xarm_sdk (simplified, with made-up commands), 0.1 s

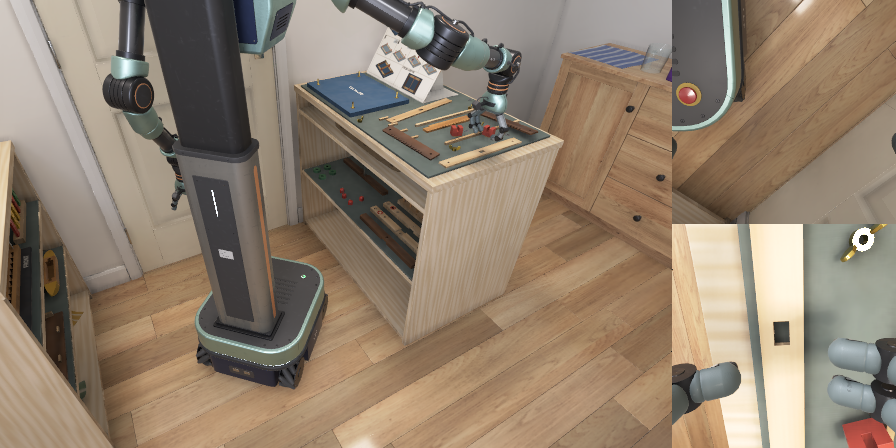R 336 -700 870, 0 1 -100, 69 72 0, 46, tips 0 -32 129, 12 31 131, -12 31 131. L 79 284 549, 0 6 -100, 3 100 6, 126, tips 0 75 145, 12 -74 147, -12 -74 147. Base. Camera -967 -564 1480, 75 21 -62, 27 -96 0
right.set_servo_cartesian([336.4, -699.8, 869.8, 179.8, -0.4, 136.1])
right.set_gripper_position(309)
right.move_thumb(0.0, -31.8, 129.3)
right.move_index(11.5, 31.0, 130.8)
right.move_middle(-11.5, 31.3, 130.7)
left.set_servo_cartesian([79.4, 284.1, 549.3, 176.5, -0.3, 178.5])
left.set_gripper_position(850)
left.move_thumb(0.0, 75.1, 145.4)
left.move_index(11.5, -74.1, 146.5)
left.move_middle(-11.5, -74.1, 146.5)
base.move(0.0, 0.0, 0.0)

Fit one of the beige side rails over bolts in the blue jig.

right.set_servo_cartesian([335.7, -702.4, 869.6, 180.1, 0.0, 136.0])
right.move_thumb(0.0, -31.7, 129.3)
right.move_index(11.5, 31.1, 130.7)
right.move_middle(-11.5, 31.4, 130.6)
left.set_servo_cartesian([79.6, 284.3, 549.2, 176.6, -0.3, 178.5])
base.move(-0.1, -0.2, 0.0)
